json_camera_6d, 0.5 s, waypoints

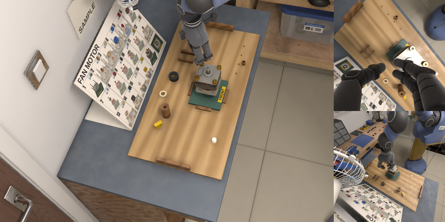R 105 -200 1412, 15 42 89, 45 78 -44, 17, tips 0 -21 176, 15 19 178, -15 19 178. Base. Camera 1330, -10 -49 -87
{"arm": {"position": [0.105, -0.200, 1.412], "rotation": [0.880, -0.469, 0.078, 0.452, 0.775, -0.441], "gripper": 0.017, "thumb": [0.000, -0.021, 0.176], "index": [0.015, 0.019, 0.178], "middle": [-0.015, 0.019, 0.178]}, "base": [0.000, 0.000, 0.000]}

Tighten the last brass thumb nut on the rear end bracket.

{"arm": {"position": [0.110, -0.196, 1.409], "rotation": [0.105, -0.907, 0.407, 0.976, 0.015, -0.219], "gripper": 0.018, "thumb": [0.000, -0.021, 0.177], "index": [0.015, 0.019, 0.179], "middle": [-0.015, 0.019, 0.179]}, "base": [0.000, 0.000, 0.000]}
